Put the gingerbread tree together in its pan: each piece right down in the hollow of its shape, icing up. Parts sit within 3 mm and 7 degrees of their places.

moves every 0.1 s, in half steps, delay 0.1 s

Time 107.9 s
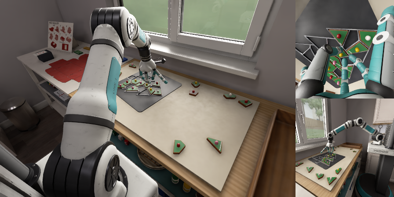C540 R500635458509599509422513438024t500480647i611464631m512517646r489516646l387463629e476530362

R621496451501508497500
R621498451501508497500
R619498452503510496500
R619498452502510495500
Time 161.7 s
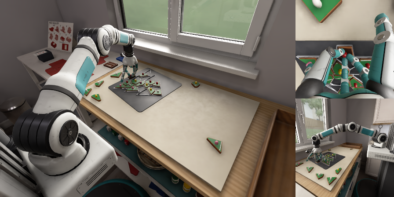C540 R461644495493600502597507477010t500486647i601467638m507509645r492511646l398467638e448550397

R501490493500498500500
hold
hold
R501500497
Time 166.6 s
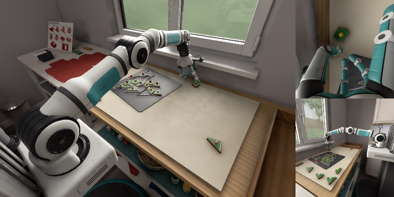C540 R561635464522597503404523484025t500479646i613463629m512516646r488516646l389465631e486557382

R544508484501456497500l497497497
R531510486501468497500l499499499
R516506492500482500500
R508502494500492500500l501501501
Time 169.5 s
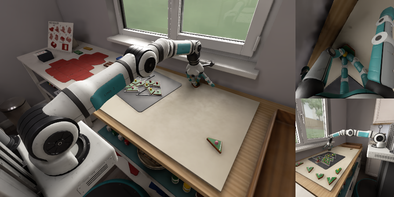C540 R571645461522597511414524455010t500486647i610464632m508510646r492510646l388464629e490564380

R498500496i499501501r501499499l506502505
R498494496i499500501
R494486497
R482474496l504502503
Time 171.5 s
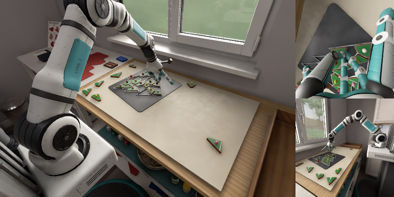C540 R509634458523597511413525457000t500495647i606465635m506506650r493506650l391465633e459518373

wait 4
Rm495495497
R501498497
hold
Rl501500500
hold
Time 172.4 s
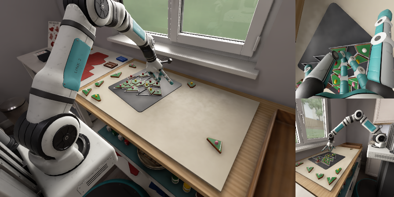C540 R509634458523597511413525457000t500494647i607465635m506505650r493505650l393465635e459518373

R501498497r505496497
R508498498t500500498i501500499m497499497r503499497l498499498
R517498498t500492499i504499497m502505497r497507499l495498496
R540498499t500486501m507511499r493513500l494498495
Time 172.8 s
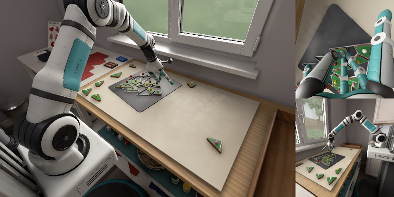C540 R511634458523597511413525457000t500493646i606465635m506505650r493505649l394465634e459518374

R569498503499498503500t500487501m506511498r494511499l495499495
R598500503i504499497r496507498l497499497
R619502504500498504500i504499496
R624500505500498504500r500501499
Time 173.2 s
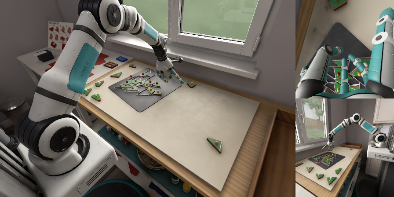C540 R528635459521597510413523456023t500480647i610465632m512515647r488516647l388464629e467523375

R623500504499498503500i503499497m500501500
R612504503499498503500
R598506503
R576508503500500500500
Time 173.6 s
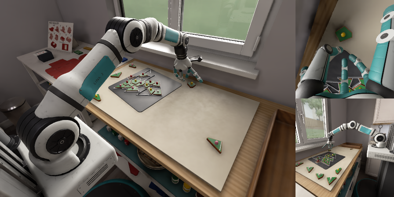C540 R556636461517598509413519454025t500479647i613464629m512516647r488516646l387463629e483545378

R555508501500500500500
R531506500
R512502498
R504500498
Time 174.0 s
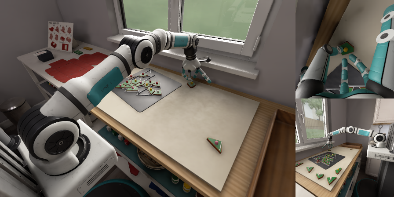C540 R564638461517598509413519454025t500479647i613464629m512516647r488516646l387463629e488555379

hold
hold
hold
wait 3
R498512496500498500500t500504500m498497500r502498500
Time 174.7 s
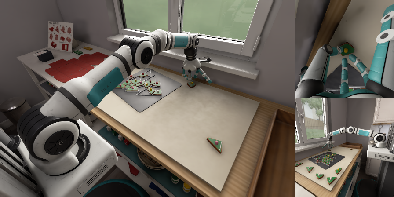C540 R564638461517598509413519454025t500479647i613464629m512516647r488516646l387463629e488556379

R498526496t500504498i499500501m498498499r501498499l501501501
R498532496t500504498i495501504m498497498r502498499l503501503
R499526498t500502500i500499500m498498500r501498500l499500500
R498518496t500503501i501500499m498497501r502497501l499500499
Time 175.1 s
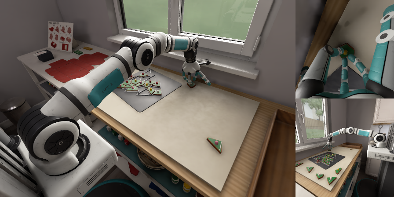C540 R564643461517598509414519454019t500483645i612464630m510514646r489515646l388464630e488558380

R498510496
R501504497t500504500m497496500r503496500
R501504497t500501500m497496500r503496500
Rt500499500m498498500r503496500
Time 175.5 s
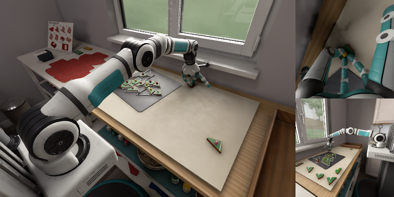C540 R564645461517598509414519454010t500486647i612464629m507510647r492511647l387464629e488559380

Rt500502499m499499499r501500499
R499506498t500505497i496501503m499499498r502500498l502500502
Ri495502505r501500499l503501503
R499500498t500504498i495501504l504501504
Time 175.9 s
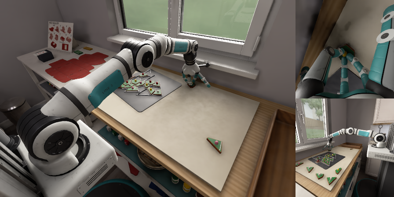C540 R564646461517598509414519454009t500486647i612464630m507509646r492510646l388464629e488559380

R498494496i495502504l505502504
R493484495i495501503m498498499l506502505
R482474496i495501503l506502505
R455466496
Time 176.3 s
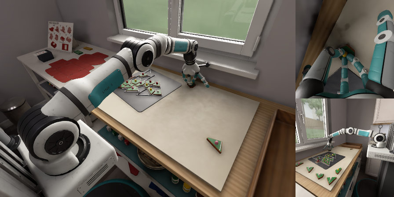C540 R563645461517598509414519454010t500487646i605466635m508510646r492510647l393465634e488557380

R425466494i498501502r502498499l504501503
R397466493500502500500
R380472490
R371478490
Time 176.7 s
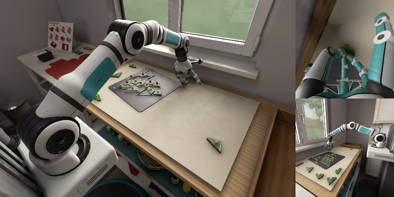C540 R545637460517598510413520454010t500487646i602467638m507510646r492510647l398467638e476534377

R371484490
R371488490
R371492490499502503500
R374496491
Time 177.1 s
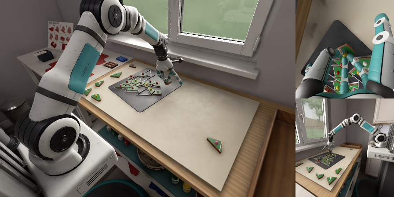C540 R516634458517598509413520455010t500487646i602467638m507510646r492510647l398467638e462520374

R376498492
R387502491
R403508492
R427514493500502500500
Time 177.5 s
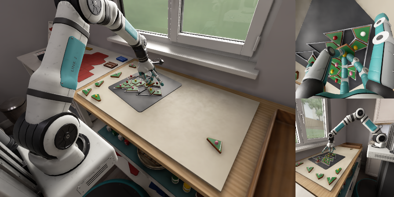C540 R493635457517598509413519455010t500487646i602467638m507510646r492510647l398467638e453515373

R450516494
R471516497
R487512496
R496504497
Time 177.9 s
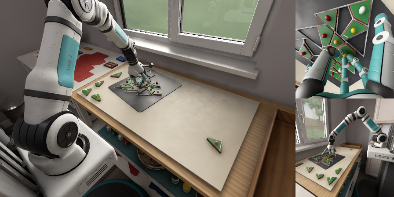C540 R481638457518598509412520456010t500487646i602467638m507510646r492510647l398467638e448514373

hold
hold
Rt500502499m499497498r502497497
hold
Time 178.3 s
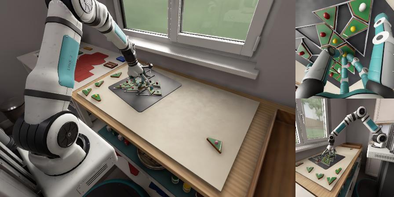C540 R480639457517598509412519456010t500487646i602467638m508510646r492510647l398467638e448514374

hold
Rt500503499m498498499r501498499
hold
hold
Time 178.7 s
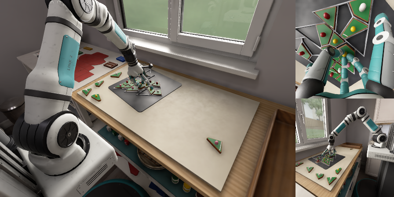C540 R480639457517598509412519456010t500486647i602467638m507510646r492510646l398467638e448514374

R499504498
R499510498
R499512498
R499512498
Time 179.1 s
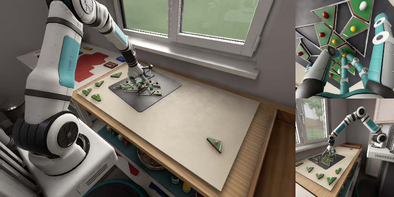C540 R480641457517598509412519456010t500486647i602467638m507510646r492510646l398467638e448515375

R499510498
R501508497
R501506497
R501506497
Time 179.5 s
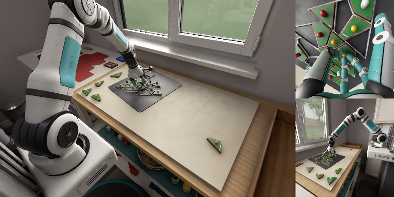C540 R480643457517598509412519456010t500486647i602467638m507510646r492510646l398467638e448516376

R501504497
R501502497
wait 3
Rt500502499m499499499r501499499
R499498498t500499500m499500500r500499500
Rm500501500r500501500
Rt500499500m501501500r499501500
R501498497t500499500
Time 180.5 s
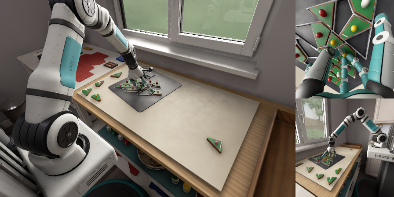C540 R480644457517598509412519456012t500485647i602467638m508511646r491511646l398467638e449516376

Rt500498500m501502500r499502500
R501494497t500495500i501500500m504505500r497504500l499500500
R501490497t500495500i506498496m505507501r497505501l494498496
R501484497i508497494m504505501l492498494
R500480496m501502501l495498495
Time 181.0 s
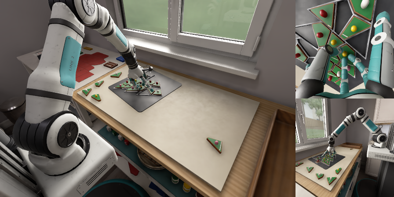C540 R480643457517598509412519456022t500480647i605466636m511516646r489514646l395466636e448516376

R503476492500504500500i504499496l496499496
R511476486498510501500i504499496l496498496
R526476468499528503500r500501500
R540478448501546502500i504499496
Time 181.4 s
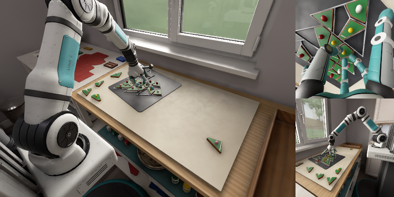C540 R482639455517598507410519461024t500479647i608465633m512517647r488516647l389464631e448514374

R554484427501562502500l499500499
R567486416499574503500l499500499
R573490410499580503500i506498494
R572494409499582503500
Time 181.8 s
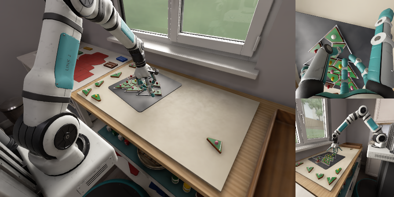C540 R494635438517599499402517510024t500479647i608465633m512517647r488516647l388463629e452509367

R572496409499582503500
R572498409501582502500i504498496
R573500406501580502500
R573498406501580502500
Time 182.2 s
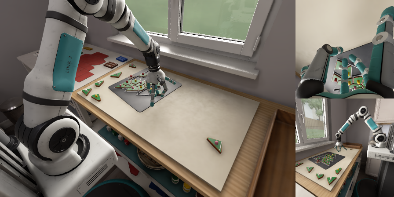C540 R512635416510599490431514571024t500479647i611464631m512517647r488516647l387463629e462507358

R572498409501582502500
R572498409501580502500i502500498
R572500409502580499500
R572498409502580499500
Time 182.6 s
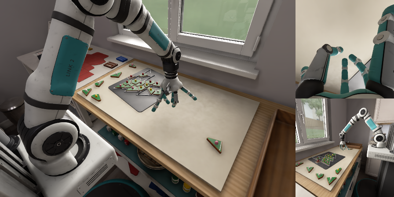C540 R528635396502599488485512598024t500479647i611464631m512517647r488516647l387463629e470507350

R571498407502580499500
R573498406502582499500
R574498408502582499500i503499497
R572500409502580499500
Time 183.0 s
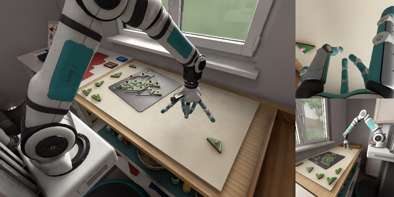C540 R542635378495599490539511592024t500479647i611464631m512517647r488516647l387463629e477507344

R570500409501578497500
R568500410501578497500
R561504419501570497500i502499498
R552508430501560497500
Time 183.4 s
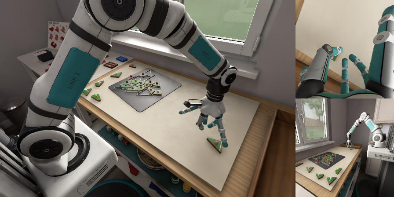C540 R557636359492600496584509554024t500479647i612464630m512517647r488516647l387463629e485510335

R539508448499546498500i501499499
R526508464499532498500
R514506479499518498500
R505504488499508498500
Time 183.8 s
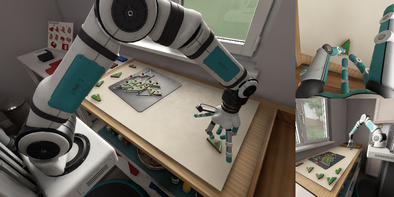C540 R565638348492600498597509524024t500479647i613463629m512517647r488516647l387463629e491514330

hold
hold
R498498501500500500500
hold
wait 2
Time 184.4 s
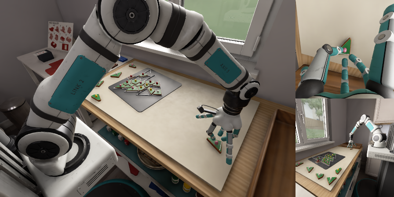C540 R566638348492600498597508523024t500479647i613463629m512517647r488516647l387463629e492515329

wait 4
R497498499
R496498500
hold
R498498501
hold
hold
hold
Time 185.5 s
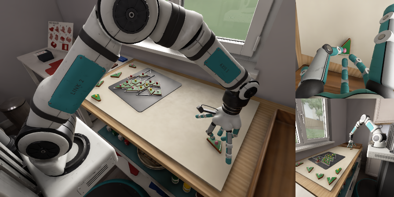C540 R565638348492600498597508523024t500479647i613463629m512517647r488516647l387463629e491514330

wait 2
R502502495
R503506494t500502500m499498500r501498500
R502512495t500502499m499498499r501498499
R499520498t500504498i498501502m498496498r502497498l504501504
R497524499t500501500i500501500m500499500r500499500l500501500
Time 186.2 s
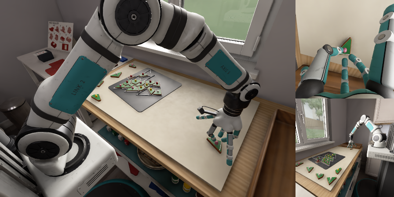C540 R566640347492600498597508523022t500481647i613463629m511515647r489515647l387463629e493515329

R499524498t500503499i499501501m498498499r501498499l502501502
R499518498t500499501i501500499m500500501r500501501l499500499
R497512499t500503501m498497501r502498501
R498506501t500503501m498497501r502497501
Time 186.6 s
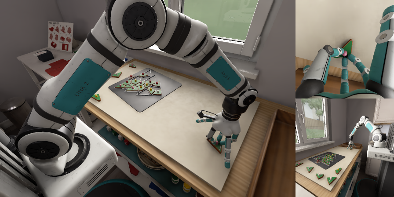C540 R566645347492600498597508523017t500483646i612464630m510513646r490514646l391465633e495518330

Rt500505500m497496500r503496500
R497504499t500500499m497496500r503496500
Rm497496500r503496500
Rm500501500r503496500
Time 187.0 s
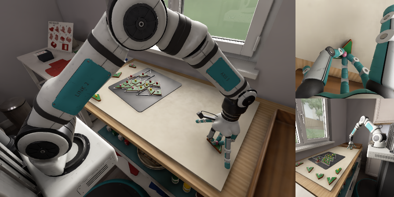C540 R566646347492600498597508523010t500484647i613464629m507509647r492510647l389464631e495518330

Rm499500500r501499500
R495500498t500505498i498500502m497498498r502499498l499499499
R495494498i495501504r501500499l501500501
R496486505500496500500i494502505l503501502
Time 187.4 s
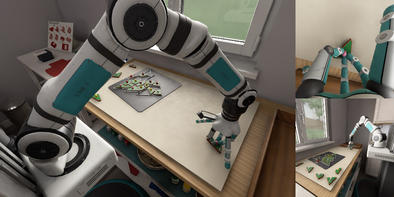C540 R566646347492600498597508523009t500484647i612464630m507508647r493509647l389464631e495518330

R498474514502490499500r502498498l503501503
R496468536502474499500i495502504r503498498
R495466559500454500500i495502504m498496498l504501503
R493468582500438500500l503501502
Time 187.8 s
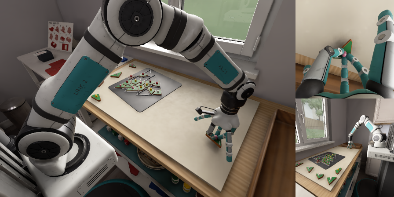C540 R566640355493600497590508542009t500484647i604466636m507509647r493509647l393465634e492516333

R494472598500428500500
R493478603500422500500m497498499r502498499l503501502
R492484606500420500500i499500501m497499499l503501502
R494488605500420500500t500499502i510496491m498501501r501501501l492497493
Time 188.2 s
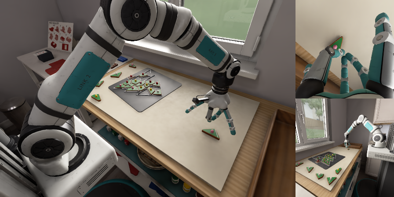C540 R565635374495600494559508580005t500487645i602467638m507506646r493507646l396466636e490517341

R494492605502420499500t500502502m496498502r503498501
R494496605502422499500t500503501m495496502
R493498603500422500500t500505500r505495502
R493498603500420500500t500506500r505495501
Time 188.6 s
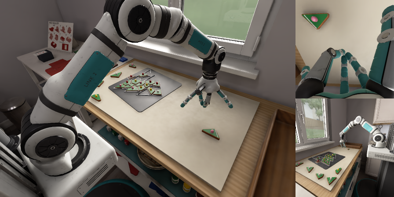C540 R564634401500600492495508600002t500490647i612463629m506505650r493507650l388463630e489524354

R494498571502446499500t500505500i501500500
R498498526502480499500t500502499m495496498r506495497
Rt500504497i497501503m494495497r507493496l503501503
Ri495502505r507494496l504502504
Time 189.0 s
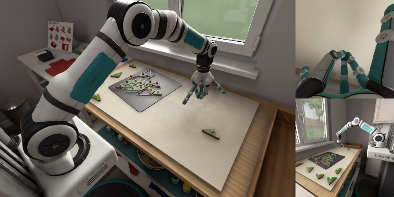C540 R563634410502600492471508595000t500492647i613463629m506504650r494505651l388463629e489527359

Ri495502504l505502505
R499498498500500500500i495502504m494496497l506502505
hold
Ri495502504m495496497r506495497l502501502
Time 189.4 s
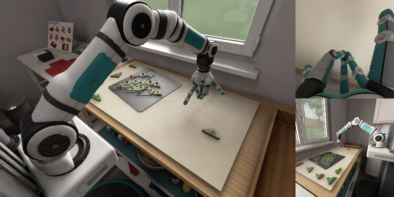C540 R563634410502600492471508595000t500492647i607465634m506503650r494504651l394465635e489527359

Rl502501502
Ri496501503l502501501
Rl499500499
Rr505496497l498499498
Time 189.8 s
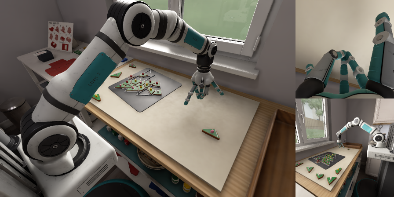C540 R563634410502600492471508595000t500492647i603467638m506503650r494504650l397467638e489527359

Rt500504498m495497497
R499498494500504500500t500500499i502499498m498500499r502500499l493497494
R501500484500512500500t500493499i507498494m503507499r498506498l493498495
R501500459500528500500t500488500i510497492m505511498r493513498
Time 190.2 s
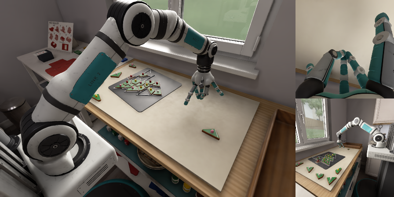C540 R563634409502600492473508596000t500491647i603466637m507504650r494503650l396466637e489527359

R502500434500548500500t500489500m507512497r492513497
R505500410500566500500i505498496m505510498r493512499l495498495
R506500395500576500500r497506499
R506502391500582500500m501503500
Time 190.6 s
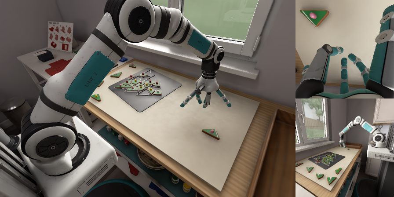C540 R564635393499600492513508599023t500480646i613463629m513515647r487515647l390464631e489522352

R505502392500582500500m500501500
R505504401500574500500
R505508414500562500500m499500500r501500500
R503510436500548500500
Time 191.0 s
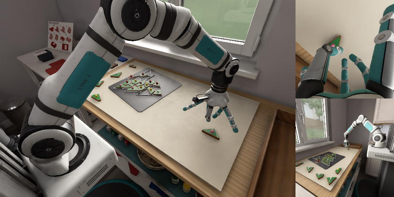C540 R565636369494600495570508571025t500479646i613463629m513516647r488516646l388463629e491517339

R501508454500534500500
R500506473498518501500
R498504488498508501500
hold
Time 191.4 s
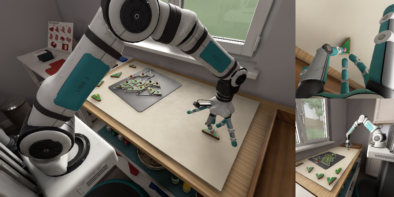C540 R566638363493600496581508558024t500479646i613463629m512516647r488516646l388463629e492517337

R499500498
hold
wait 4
R502510499t500503500m498497500r502498500
R504524498t500502499m498498499r501499499l501500501
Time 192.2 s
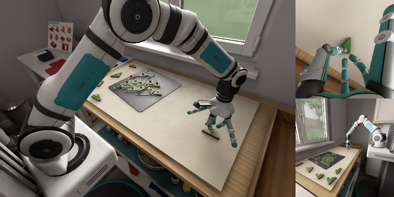C540 R566638362493600495581508558024t500479646i613463629m512516647r488516646l388463629e492517337

R501530497t500503499i497501503m498498499r501498499l504501504
R499526498501500497500t500502500i500501500m499498500r501498500l499500500
R499520498t500503501i501500499m498497501r501498501
R497512499t500503501r502498501
